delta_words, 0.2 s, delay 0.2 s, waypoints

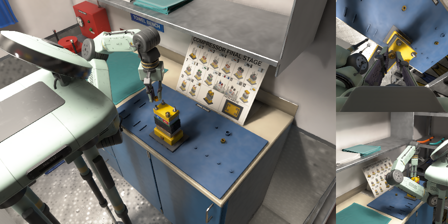R -106 666 773, 0 100 0, 99 0 -14, 18. Base. Camera 912, -6 70 71, 100 9 0

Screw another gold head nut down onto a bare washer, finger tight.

R left 2 ccw 2 close 9 B500500500
